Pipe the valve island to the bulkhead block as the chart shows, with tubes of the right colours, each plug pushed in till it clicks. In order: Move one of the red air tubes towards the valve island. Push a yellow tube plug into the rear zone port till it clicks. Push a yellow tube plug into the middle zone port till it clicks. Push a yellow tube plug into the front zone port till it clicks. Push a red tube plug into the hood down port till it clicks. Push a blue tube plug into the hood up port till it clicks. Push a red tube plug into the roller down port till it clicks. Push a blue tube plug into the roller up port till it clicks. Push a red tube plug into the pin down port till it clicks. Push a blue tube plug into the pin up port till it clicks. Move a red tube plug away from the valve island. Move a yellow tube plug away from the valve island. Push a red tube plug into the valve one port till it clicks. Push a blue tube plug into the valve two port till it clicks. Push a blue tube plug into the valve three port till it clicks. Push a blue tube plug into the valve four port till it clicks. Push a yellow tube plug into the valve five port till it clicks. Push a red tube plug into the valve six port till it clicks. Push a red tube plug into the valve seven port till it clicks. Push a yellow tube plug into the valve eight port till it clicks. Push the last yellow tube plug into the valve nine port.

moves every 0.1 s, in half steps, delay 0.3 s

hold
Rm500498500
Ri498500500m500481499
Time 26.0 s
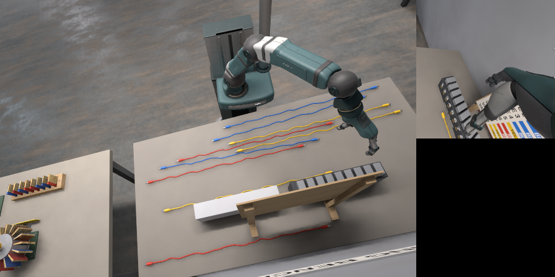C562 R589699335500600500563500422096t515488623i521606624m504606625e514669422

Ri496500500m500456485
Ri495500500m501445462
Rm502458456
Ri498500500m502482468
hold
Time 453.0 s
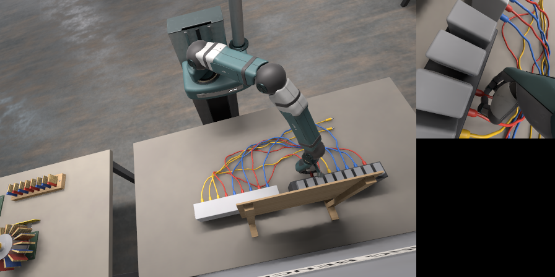C562 R571786333560579488422561514000t518538606i519553608m506545562e521657375

R503496480t503519488i504481487
R504494475
R506494469
R506494469
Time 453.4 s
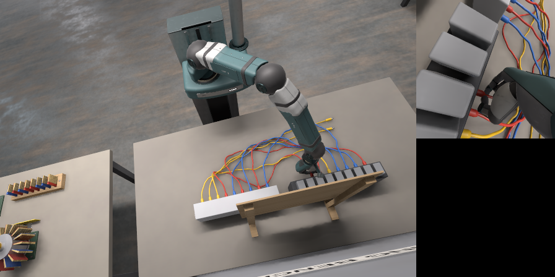C562 R571785332560579488422561514000t517538606i519553608m506545562e521658374

R505494472
R504494482
R501496493
R501498502
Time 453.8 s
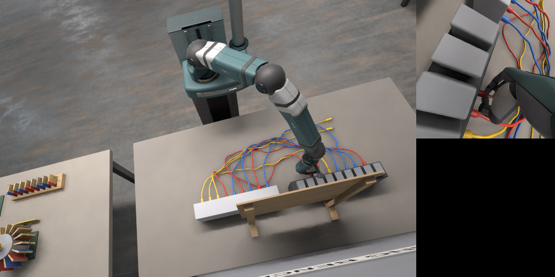C562 R571785331560579488422561514000t516539606i519554608m506545562e521659374

R499498507
R499498507
R497498504
R499498503
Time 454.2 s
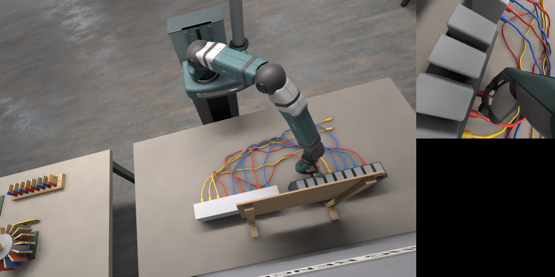C562 R571786332561578487423562514000t516539606i519554608m506545562e521657374

R500498504
hold
R498502501499500498500
R499504498498500496500
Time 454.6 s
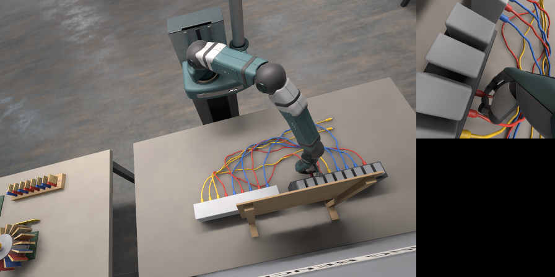C562 R571785332561579487423562514000t517539606i519553608m506545562e521657375

R500504496
R500500488499502498500
R500498484t503515491i503484490
R503498480
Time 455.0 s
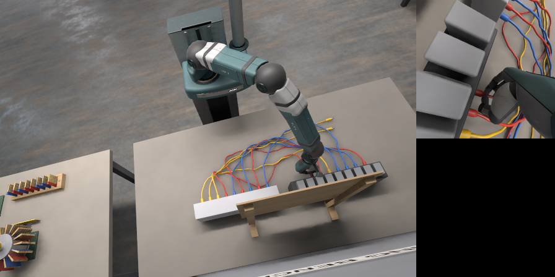C562 R571786332561578487423563514000t517539606i519553608m506545562e521657375

R504496475t504516490i504483488
R507496471t504518489i504481487
R506496469
R505496472
